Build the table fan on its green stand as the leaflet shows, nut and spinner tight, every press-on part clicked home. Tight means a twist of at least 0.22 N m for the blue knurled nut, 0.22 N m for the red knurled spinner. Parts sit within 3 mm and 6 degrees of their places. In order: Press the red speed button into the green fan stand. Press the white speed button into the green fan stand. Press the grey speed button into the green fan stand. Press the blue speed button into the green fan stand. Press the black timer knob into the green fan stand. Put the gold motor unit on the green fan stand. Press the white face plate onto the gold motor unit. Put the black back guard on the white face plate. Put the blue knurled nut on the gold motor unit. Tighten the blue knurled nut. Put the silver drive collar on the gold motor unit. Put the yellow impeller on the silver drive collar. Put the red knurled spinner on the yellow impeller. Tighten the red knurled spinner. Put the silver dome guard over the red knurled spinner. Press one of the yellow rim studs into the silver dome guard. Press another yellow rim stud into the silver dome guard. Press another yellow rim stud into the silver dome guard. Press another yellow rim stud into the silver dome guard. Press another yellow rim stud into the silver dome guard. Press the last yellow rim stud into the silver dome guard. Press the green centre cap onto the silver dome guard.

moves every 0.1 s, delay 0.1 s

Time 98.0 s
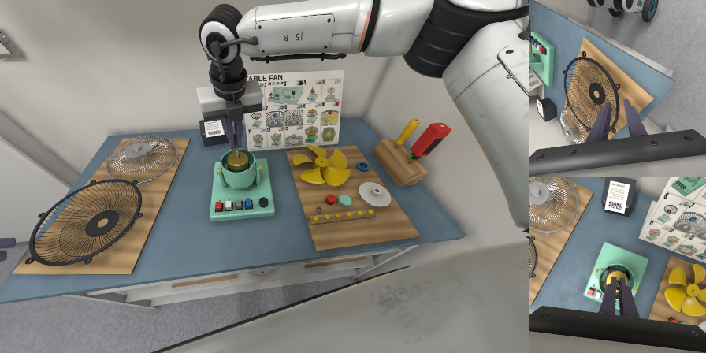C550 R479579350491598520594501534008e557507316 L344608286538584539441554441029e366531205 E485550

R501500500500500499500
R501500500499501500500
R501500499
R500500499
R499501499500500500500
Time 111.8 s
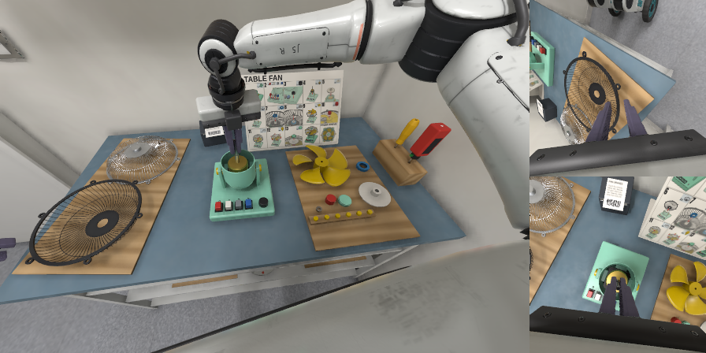C550 R478583349493597522595499531008e555508317 L344608286538584539441554440029e366531205 E485550

R494499501
hold
R493499502
R492499503
R492499503
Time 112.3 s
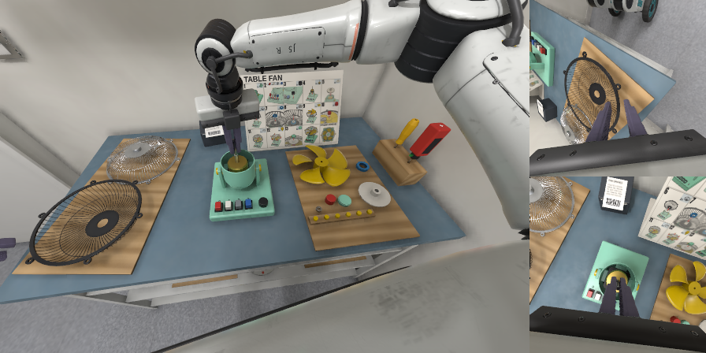C550 R478583350495598521595498531008e553509317 L344607286538584539441554441029e366531205 E485550

R493499503
R495499502
R497498502
R498498501
R499498501
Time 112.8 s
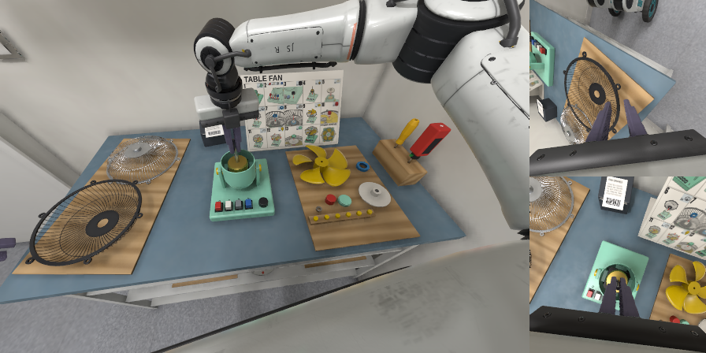C550 R478583350494598521595499531008e554508317 L344607286538584539441554441029e366531205 E485550

R499498500501501502500
R500498500
R499498501
R498499502
hold
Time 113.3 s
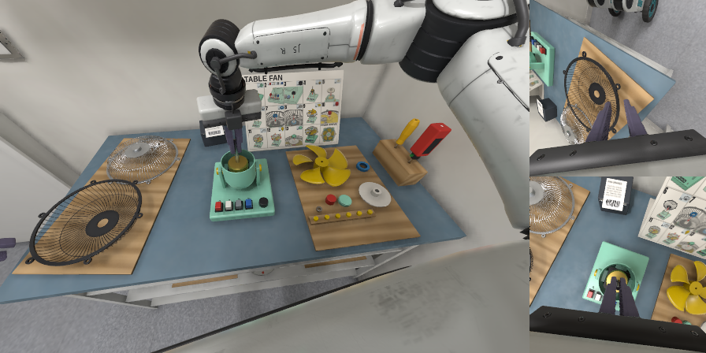C550 R478583349493597521595500530008e555508317 L344608286538584539441554441029e366531205 E485550

R499500501
R500500501501499501500
R500500500
hold
R500500502
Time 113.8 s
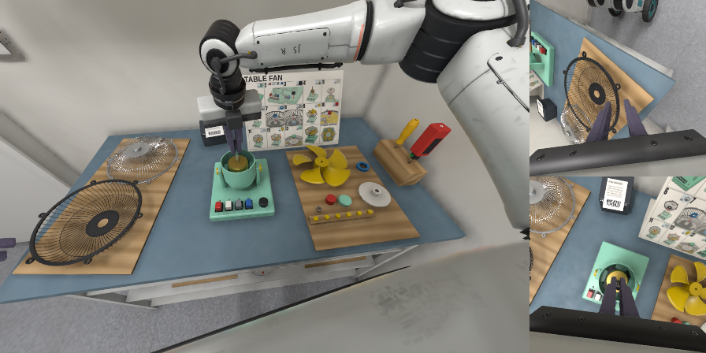C550 R478583350493597521595500531008e556508317 L344608286538584539441554441029e366531205 E485550

hold
R499499502
R500499503
R500500504
R501499505
hold
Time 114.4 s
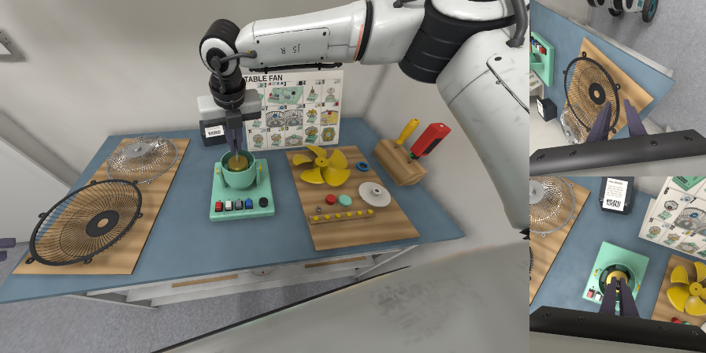C550 R478583350493598521595500531008e555509317 L344608286538584539441554441029e366531206 E485550

R502500506
R502500507
R503499508
R504500509
R504500509
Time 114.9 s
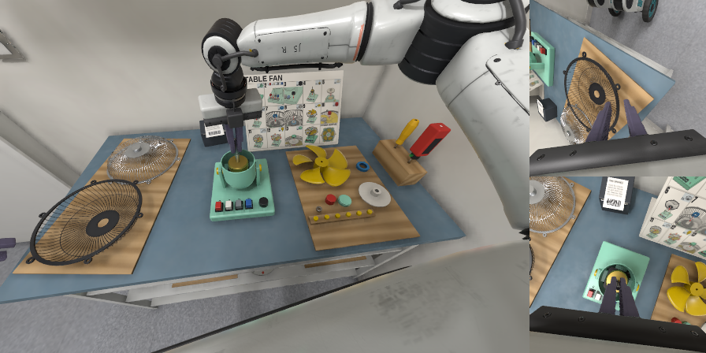C550 R479583350492598519595501532008e556509317 L344608286538584539441554441029e366531206 E485550

R505500508
R504499507
R503500505
R503499503
R502499502
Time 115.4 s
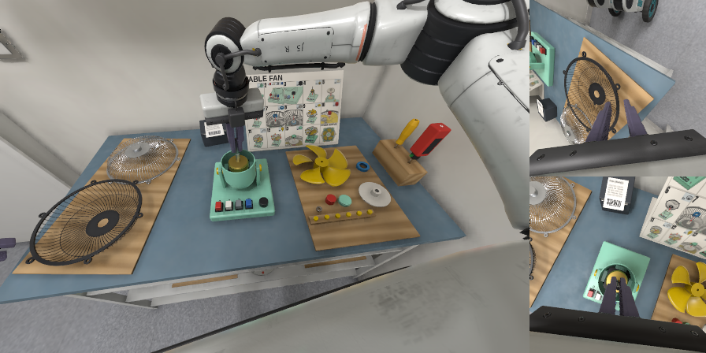C550 R479583350491598520595502532008e557509317 L344608286538584539441554441029e366531206 E485550

R502499501
R501500501
R501500501501500499500
R501499500
R501500501
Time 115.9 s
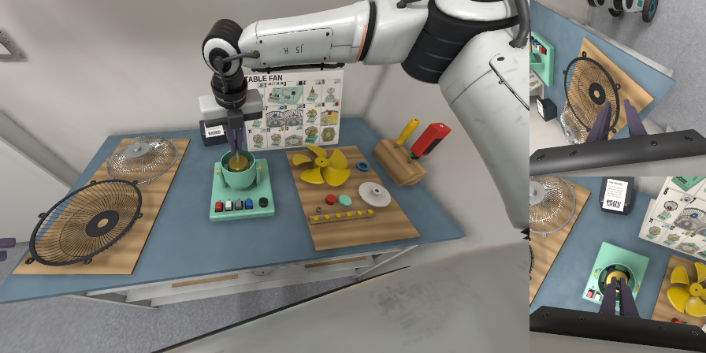C550 R479583350492597521595501532008e557509317 L344608286538584539441554441029e366531205 E485550

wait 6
R502500501
hold
hold
R501500500
R501502500500499500514
hold
hold
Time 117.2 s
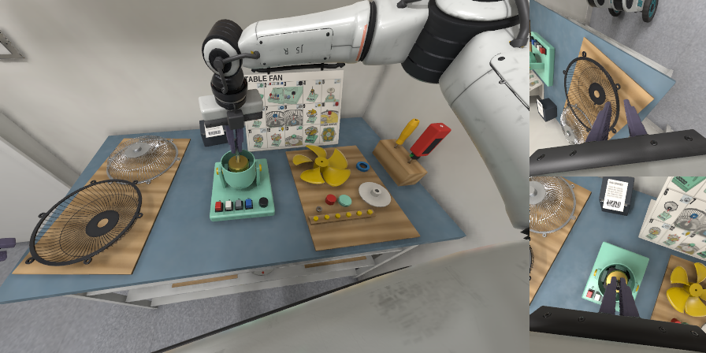C550 R479583350492597522595501532008e557509317 L344608286538584539441554441029e366531205 E485550

hold
hold
hold
hold
hold
R500487500
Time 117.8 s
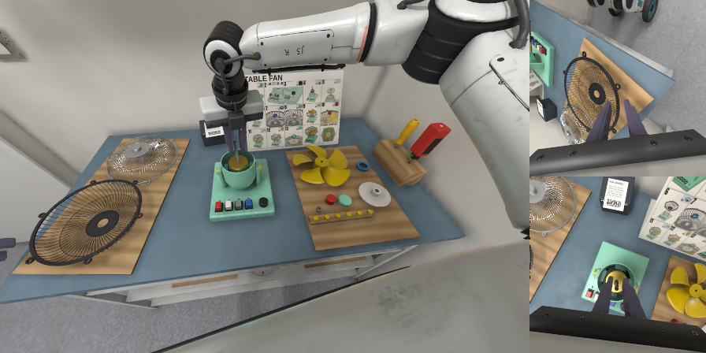C550 R479584350492597521595501533022e557509317 L344608286538584539441554441029e366531205 E485550

R500474500
R503466499
R511467499500500499526
R528483498499499499500
R543503497497498499500
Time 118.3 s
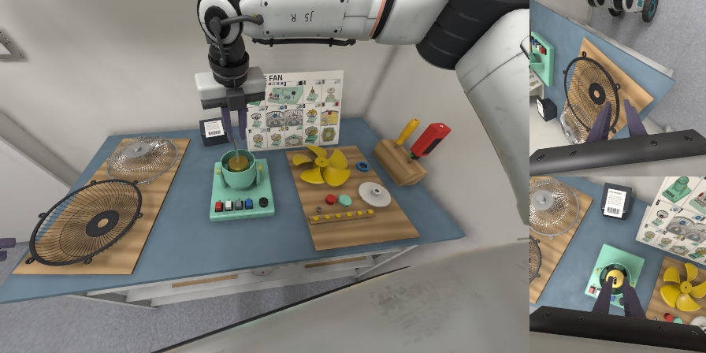C550 R483569350492597522594500533022e563503315 L344608286538584539441554441029e366531205 E485550

R551514497497498499500
R553518496497498499500
R554520495497497498500
R555521496496497498500e545510487
R556523496496498498500
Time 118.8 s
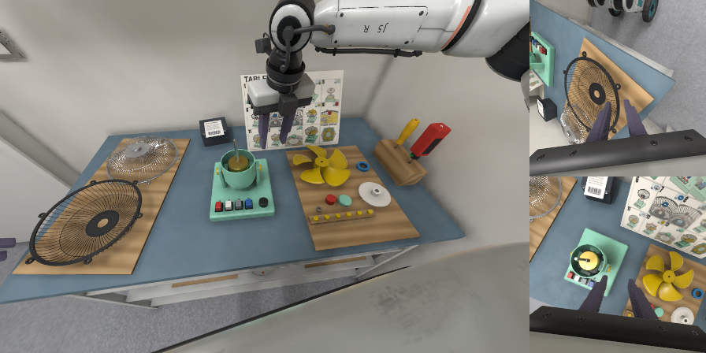C550 R508577348493598517593500537048e584508313 L344608286538584539441555441029e366531205 E485550

R556524495497498498500
R557525495497498498500
R558525496497497498500
R559525496497497498500
R558525496496498498500
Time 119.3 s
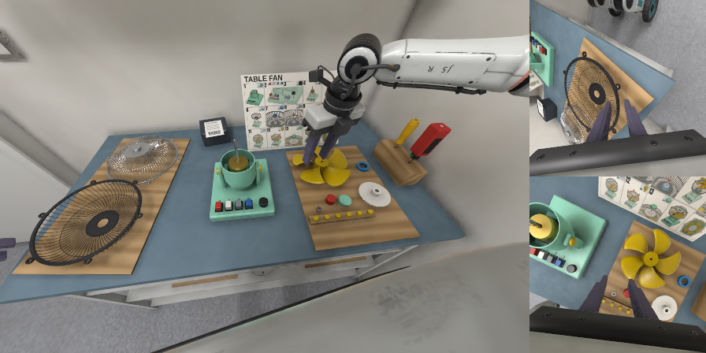C550 R543591345495599510591500542048e613519298 L344608286538584539441554441029e366531205 E485550

R558525496496498498500
R558525496497497498500
R559525495498497498500
R558525495497498498500
R557524496497498497500
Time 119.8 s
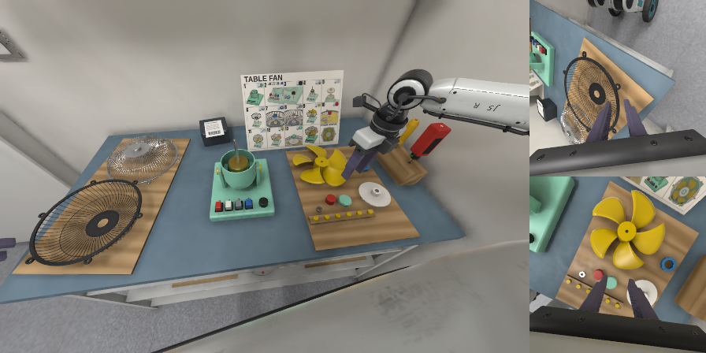C550 R576605343497600504589501546048e627528282 L344608286538584539441554441029e366531205 E485550

R553523497498498497500
R541517497498498498500
R528511498
R514506499
hold
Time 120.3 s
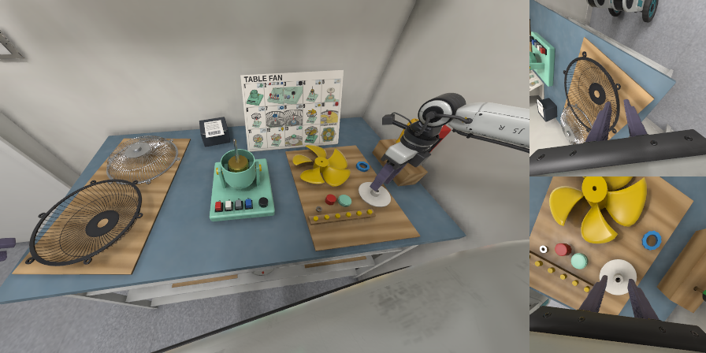C550 R597615341500600500587500549048e630531275 L344607286538584539441554441029e366531205 E485550

hold
hold
hold
hold
R499499501
hold
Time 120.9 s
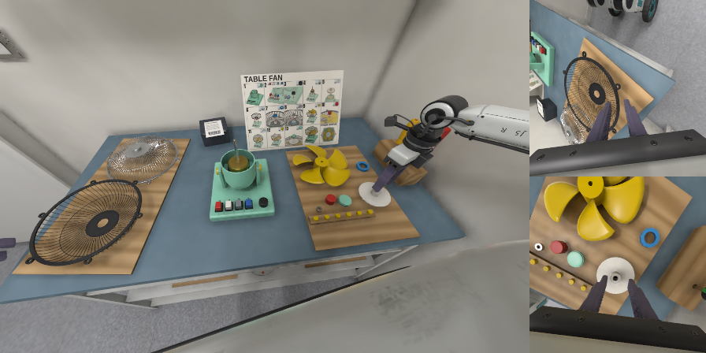C550 R598615341500600500587500549048e630531275 L344608286538584539441554441029e366531205 E485550

hold
hold
R498510498
R497520496499500500500
R498523497
R499521499e498499506
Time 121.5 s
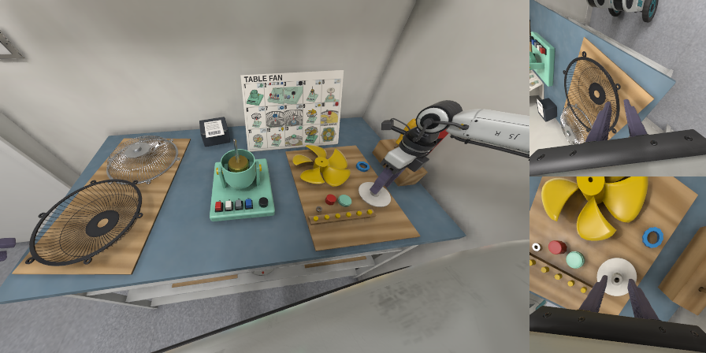C550 R597621340500600499587500549048e629532277 L344608286538584539441554441029e366531205 E485550

R500512499e499498503
R500503500e501499500
R500500500e501501499
R500500500500500500468e501500499
R500500500e501500500
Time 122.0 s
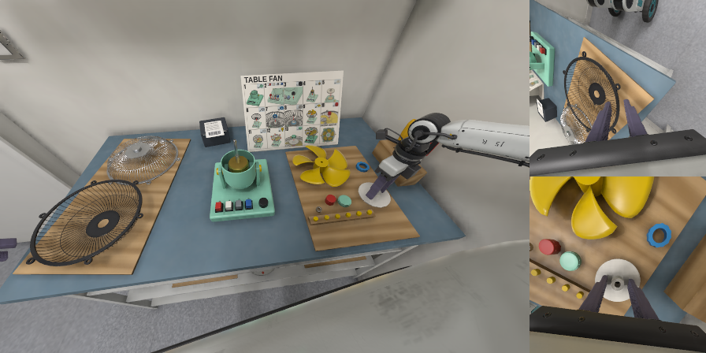C550 R597625340500600500587500549048e629532278 L344608286538584539441554440029e366531206 E485550

Re501500500
hold
hold
hold
hold
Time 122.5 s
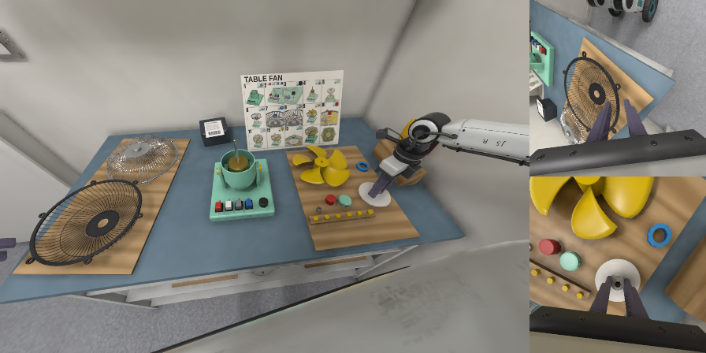C550 R597625340500600500587500549027e629531278 L344608286538584539441554441029e366531205 E485550

hold
R494488500
R486476499
R470468498
R454465498
R446466498e486486523
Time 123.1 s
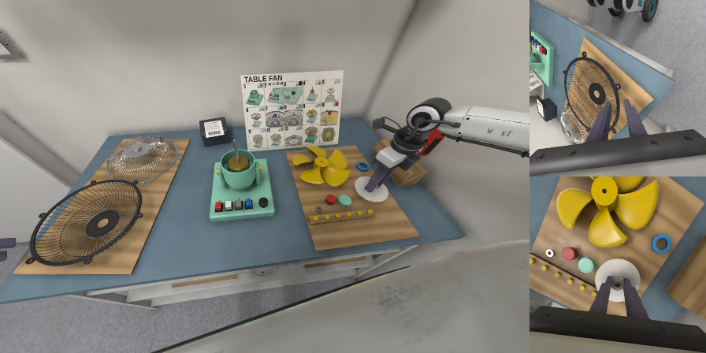C550 R588614340500600500587500549027e629530278 L344608286538584539441554441029e366531206 E485550

R444468497e483482526
R442469497
R442470496
R441471497
R441471497
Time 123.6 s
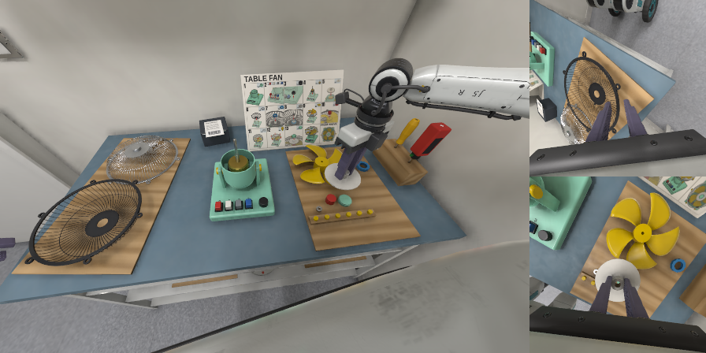C550 R553595338501600500587499549027e614519297 L344607286538584539441554440029e366531205 E485550

R441471497e462478528
R441472497e459477525
R441472497
R441472497
R441472497
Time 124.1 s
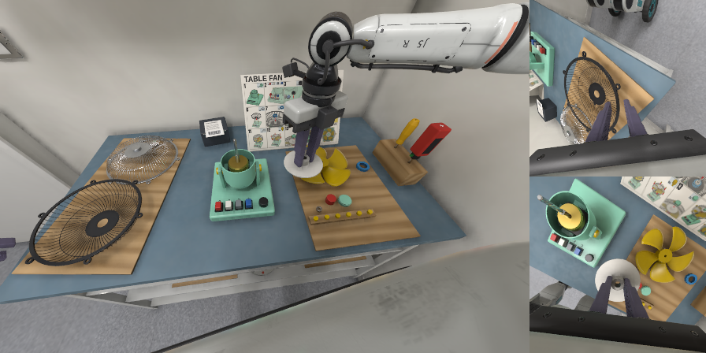C550 R523580336501600499587500549027e595510308 L344607286538584539441554440029e366531205 E485550

R440473497
R441475497
R445478497e449486503
R458486498
R473494499
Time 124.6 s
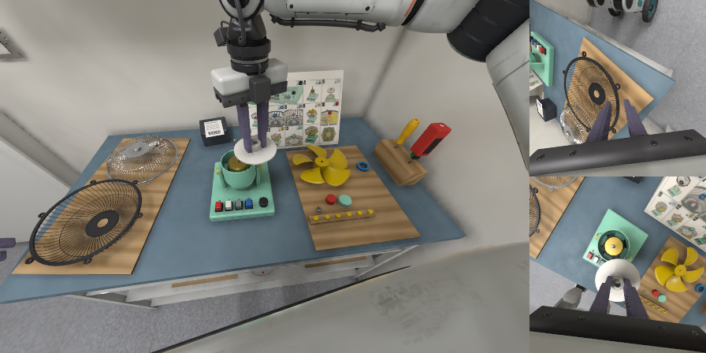C550 R490566334501600499587499549027e562501314 L344608286538584539441554440029e366531205 E485550

R487498500
hold
hold
R500500500
hold
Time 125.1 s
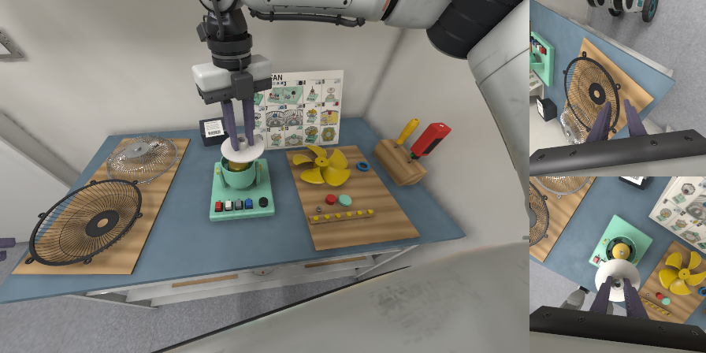C550 R486566334500600499587500549027e559501314 L344607286538584539441554441029e366531205 E485550

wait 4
R501500500
hold
hold
hold
R496501508
R491503517
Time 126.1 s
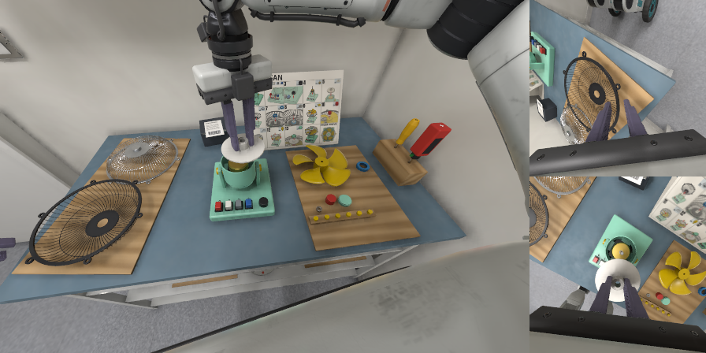C550 R486566335500600500587500549027e559501314 L344607286538584539441554441029e366531205 E485550

R488504523
R486504525
R488503522
R491503517
R495503510
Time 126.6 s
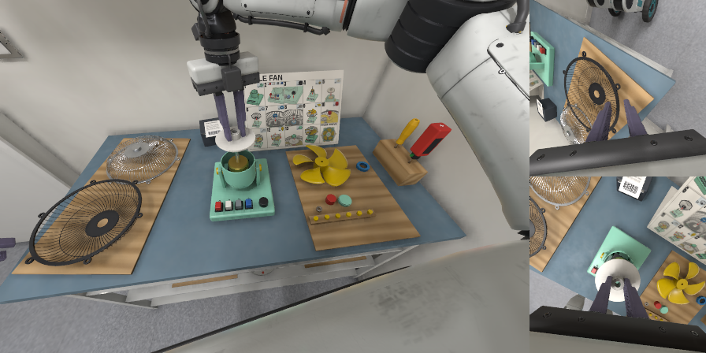C550 R480568346501600499587500549027e548505315 L344607286538584539441554440029e366531205 E485550

R498504503
R500511500
R500518500
R500524500
R500525500
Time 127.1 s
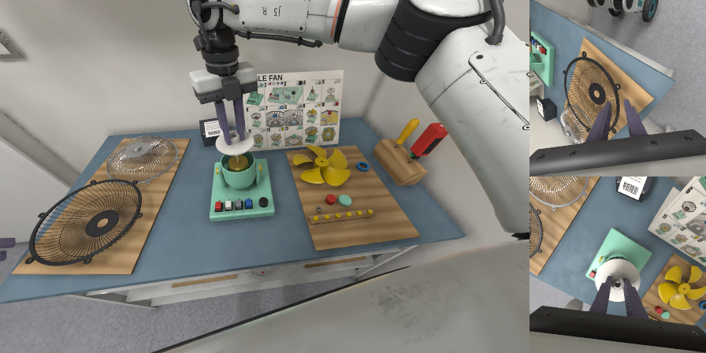C550 R479574348500600499587500549027e547508316 L344607286538584539441554441029e366531205 E485550

R501522499
R500516500
R500511500
R500507500
R500504500
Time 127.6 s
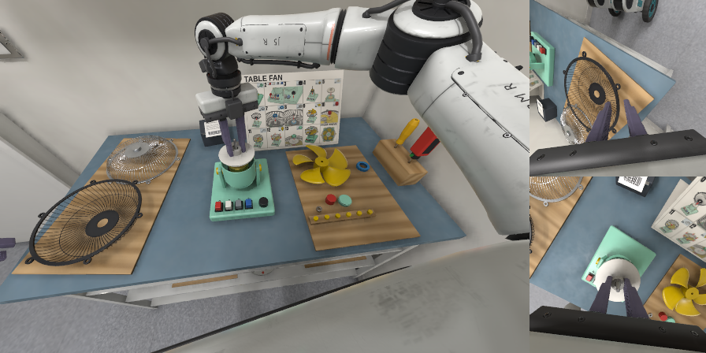C550 R479584348500600500587500549027e548513317 L344607286538584539441554441029e366531205 E485550

hold
hold
R500507500
R500513500
R500515500
R500517500
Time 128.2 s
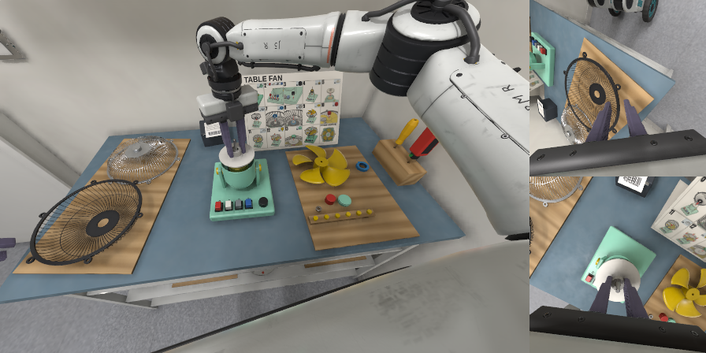C550 R479585349500600501587500549027e547513318 L344607286538584539441554441029e366531206 E485550

R500519500
R500522500
R500522500
hold
hold
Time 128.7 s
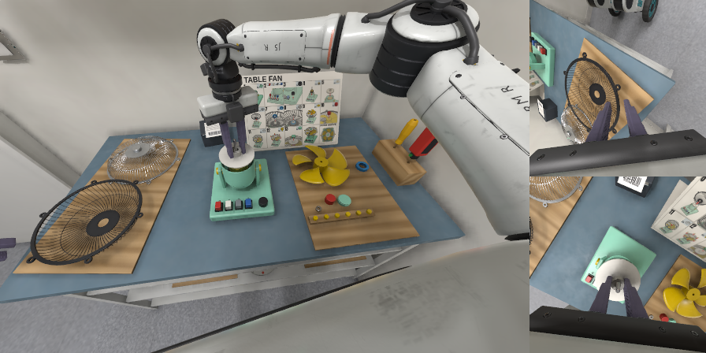C549 R479585349499600501587500549027e548514318 L344607286538584539441554441029e366531206 E485550

R500520500
R500505500
hold
R501500499500500500500
R500504499498500500500
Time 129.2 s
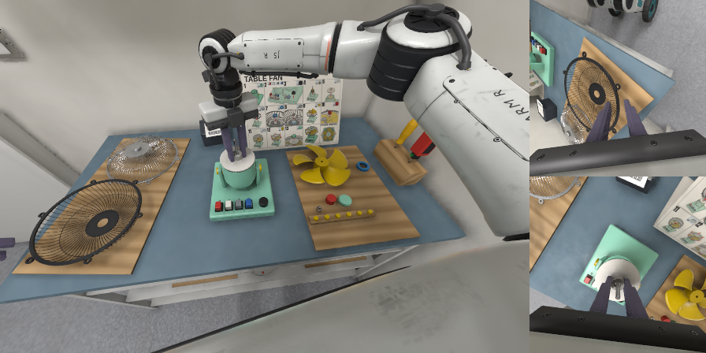C550 R479589348500600500587500549027e548515318 L344607286538584539441554441029e366531205 E485550

R500506499
R500505499499499500500
R500505499
R501505499499500500500
R501506499498500500500
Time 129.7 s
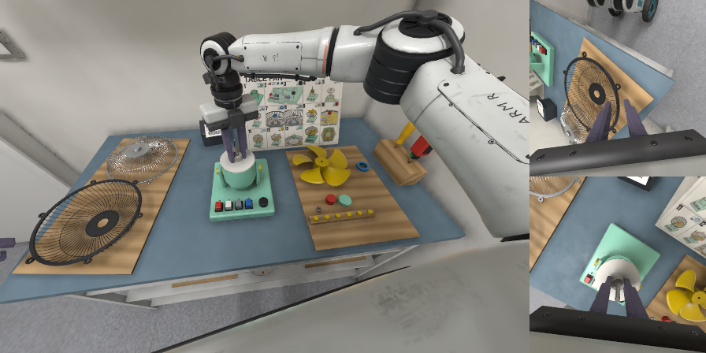C550 R479590348500600497587501550027e547516318 L344607286538584539441554441029e366531205 E485550

R500506499498500500500
R500505499498500500500
R500504498498500499500
hold
R500500500500500500500
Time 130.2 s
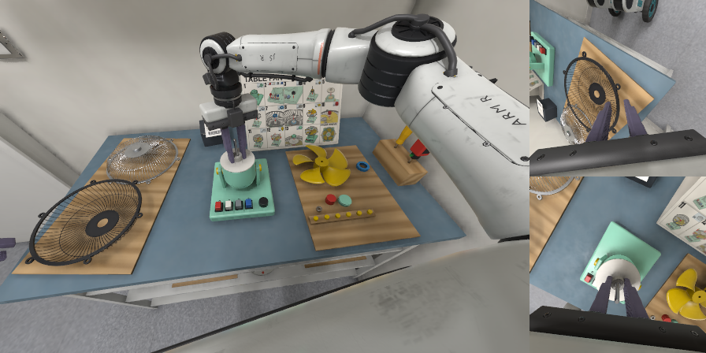C550 R479591348502600495587501549027e545517318 L344607286538584539441554441029e366531205 E485550

R500500500500500501500
hold
hold
hold
R500505500 L504508503
R500509500 L508517507
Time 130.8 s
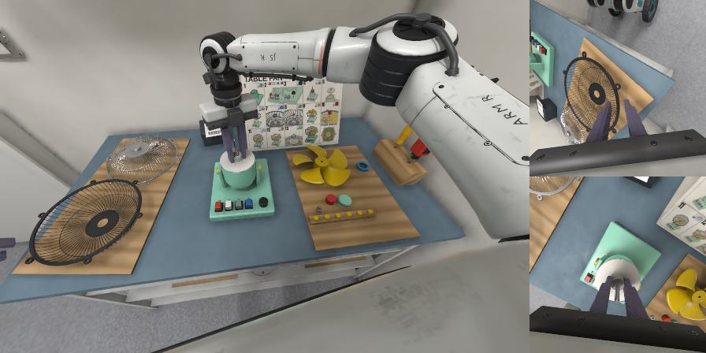C550 R479590348501600495587502549027e545517318 L344608286538584539441554441029e366531206 E485550

R500512500 L510522510
R500515500 L510522511
R500516500 L509521510
R500514500 L507517509
R500509500 L504510506
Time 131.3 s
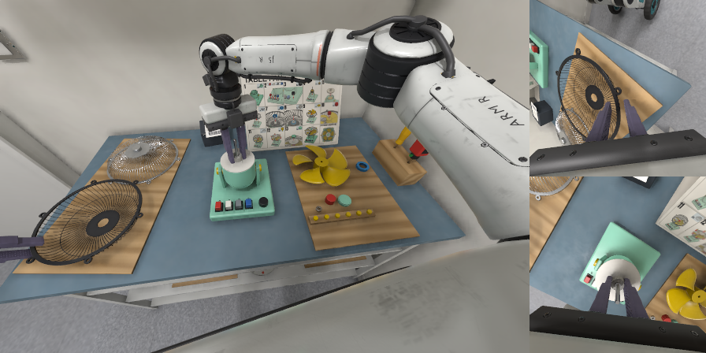C550 R479591349501600496587501549027e545518318 L349619291538584539441554441029e366533211 E485550

R500503500
R500500500
R500498500
hold
L500500500
hold
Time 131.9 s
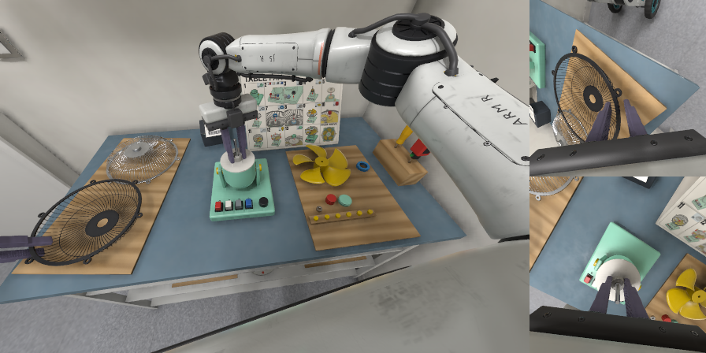C550 R479591348501600496587501549027e545517318 L350620292538584539441554441029e366533211 E485550

hold
R500500500500500500500
hold
hold
hold
R500500500500500500510 L500500500500500500471
R500500500500500500509
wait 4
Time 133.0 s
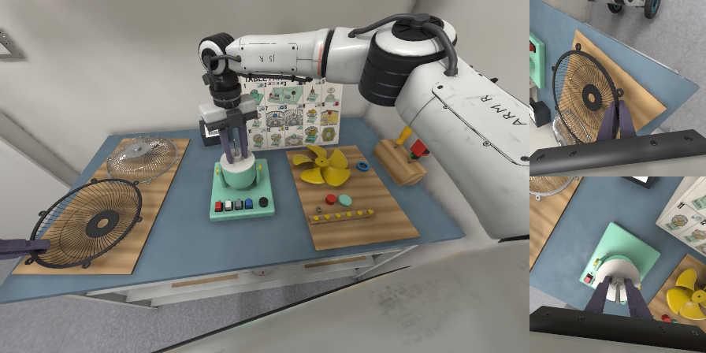C550 R479591348501600496587501549036e545517318 L350620292538584539441554440007e366533211 E485550

hold
hold
R500487500499499501500 L504489502
R501473500 L511478504
R501462500 L526470508
R502460500 L539467511501499499500
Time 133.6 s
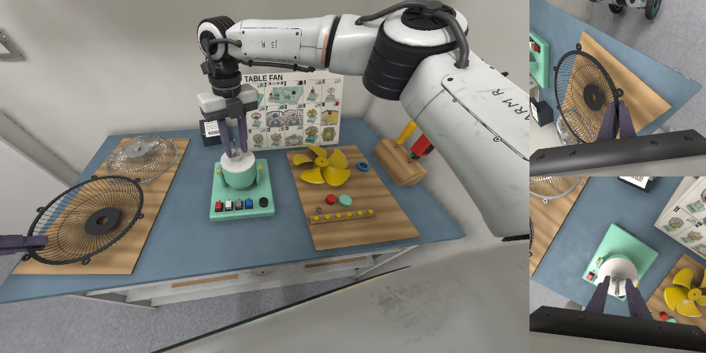C550 R479583348501600495587502550036e546515317 L354614293537585538440553440007e366532208 E485550

R508462501500498500500 L545467513
R519470504500494500530 L547468513501499498500
R536492508500489500500 L548469514500499498500
R550513510500485500500 L548469515500499498500
R556524512500483500500 L548470514501499498500
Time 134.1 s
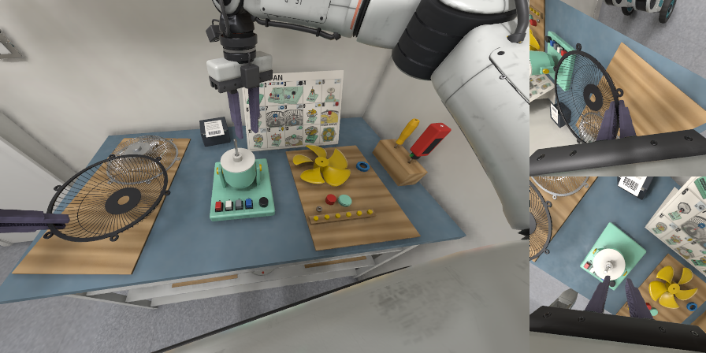C550 R494571351501600496578502563051e559509317 L381595301536585539442553438007e367530201 E485550

R556525512500482500500 L547470514
R556525511500482500500 L547470514501499499500
R556525512501483500500 L547470514500499499500e500487517
R557526512501483500500 L548471514e500484521
R556525512500483500500 L548471514501499498500e502483525
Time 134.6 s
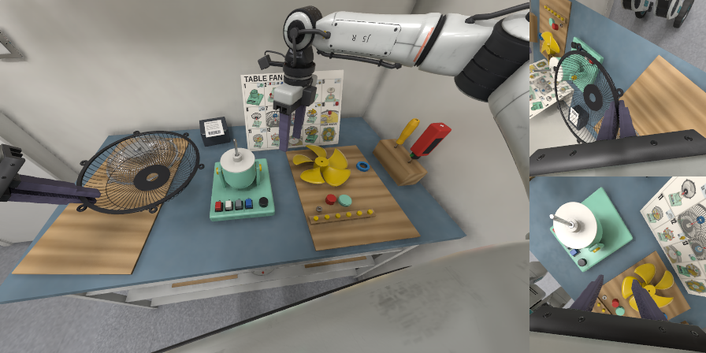C550 R525585358501600498552501585066e585517315 L407579309535585540444553437007e366524209 E485550

R556525512500483500500 L548472514
R556525512501483500500e533512486 L548472515501499499500
R556525511501483500500e529510486 L549473515501499499500
R555524512500482500500e525511486 L549474514501499499500
R556525512500482500500e522511486 L549475514
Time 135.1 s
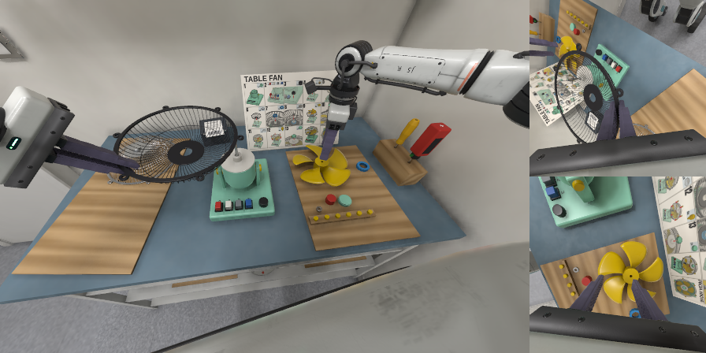C550 R556599365501600498522501598066e602524307 L434564317534585541446553435007e370512227 E485550

R556525512501483501500 L550477516501499499500
R556525512501483501500 L551483516e522476536
R555524512501483500500 L548490514501499498500e523478533
R553524511500483500500 L533503510
R550522510500484500500 L516513505501500499500
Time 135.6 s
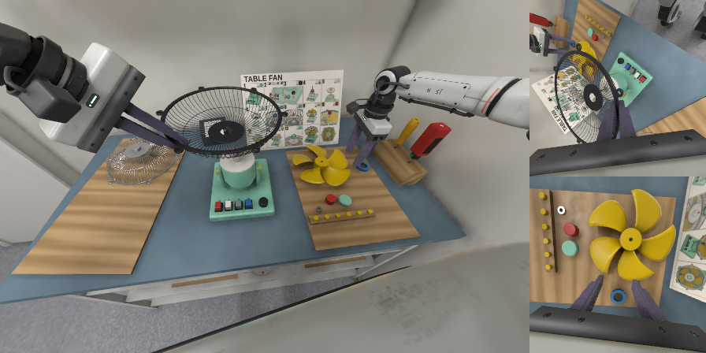C550 R587613371500600499489501599066e609530302 L459558325533584542447554434007e381501245 E485550

R539517509501487500500 L504512501
R526511506501491500500 L501504500
R512505503
R503501501
L499500500
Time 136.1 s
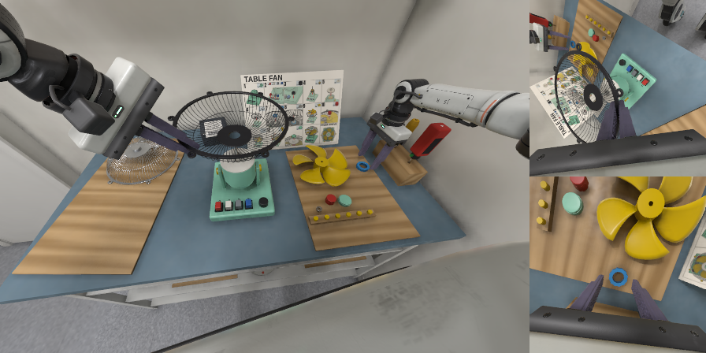C550 R600619374499600499475500597066e610533302 L460561325533584542447554434007e382501247 E485550

L499500500501500499500
hold
R500501500 L500501500
R499508500 L501509500500499499500
R498516500 L501518500
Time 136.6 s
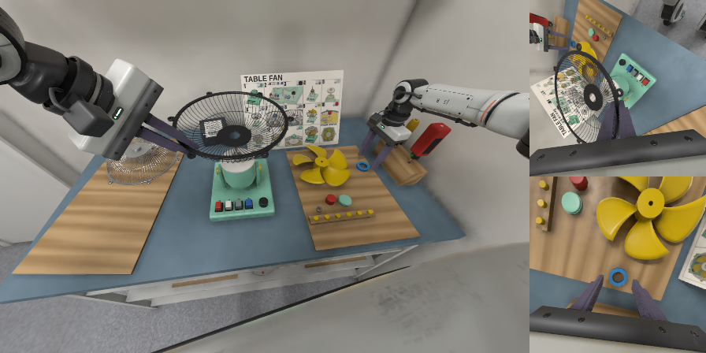C550 R600620374500600500476500597066e609534302 L460563325534584543448554434007e382502247 E485550

R498519500 L500526500500498499500
R499516500501500499500 L500530499e501508505
R500509500 L500526499500498500500
R501502500500500500500 L500519499
L500511499500500499500
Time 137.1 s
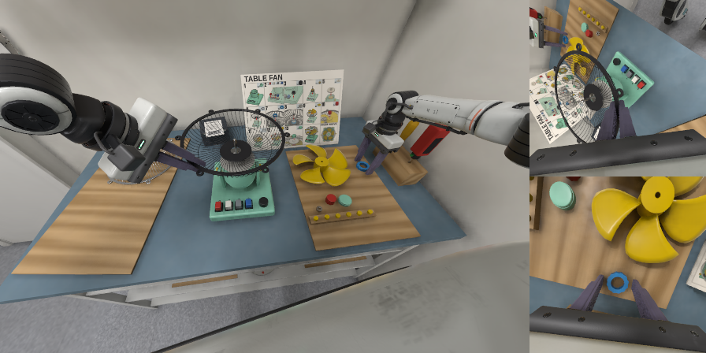C550 R599627374500600500475500597066e608536303 L460576325532584543451554432007e381505249 E485550

L500506500500500499500
L500505501
L500507500
L500510500
L500511500
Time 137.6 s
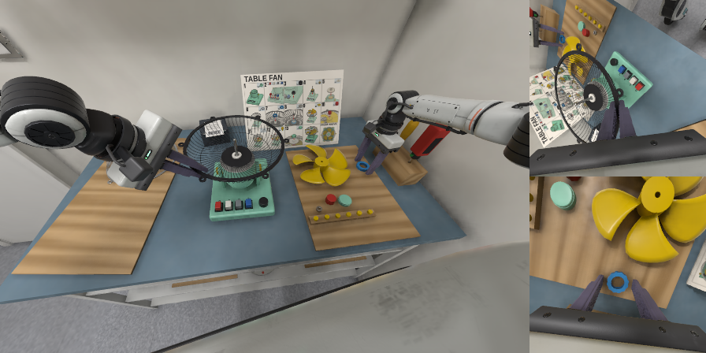C550 R599627374500600500475500597066e608536303 L460581325533584543451554431007e381507250 E485550

L500507499
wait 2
L500500500
L500499500
L500493500
L500486501
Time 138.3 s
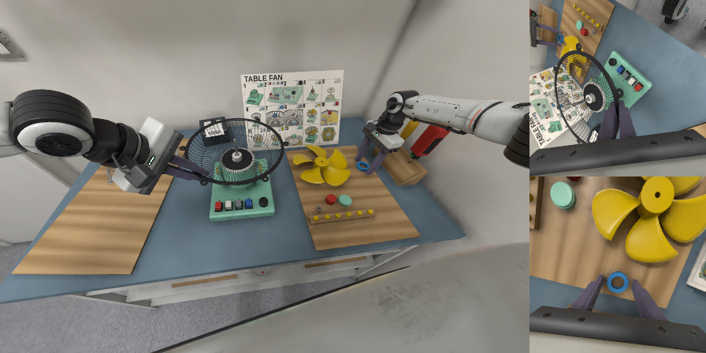C550 R599626374500600500475500597066e608536303 L460583325533584543451554432007e381509250 E485550

L500482500
L500484500e501492496
L500491500
L500497501
hold
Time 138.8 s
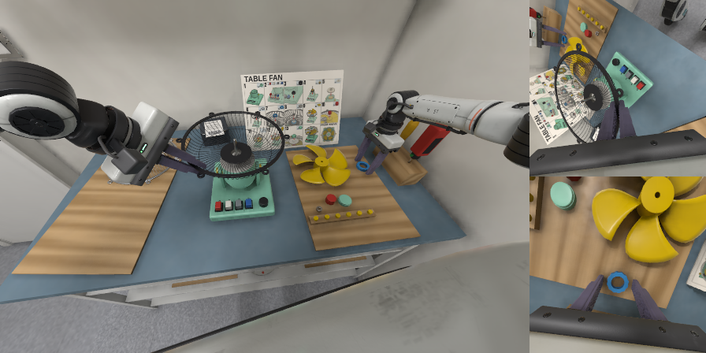C550 R599627374500600500475500597066e608536303 L460576325532584543451553431007e381506249 E485550

L500499500
hold
L500502500500499498500
L500505501500499497500
L500505501500499497500
L501504500
